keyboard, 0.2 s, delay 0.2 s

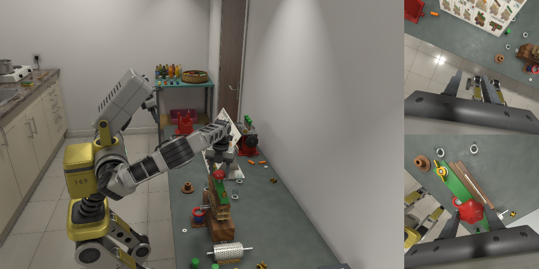R 82 665 1013, 0 100 0, 96 0 -27, 55. L -228 577 1387, 28 95 10, 33 0 -94, 44. Base. Camera 911, 1 43 90, 100 -2 0

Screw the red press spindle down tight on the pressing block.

R> d1 z14
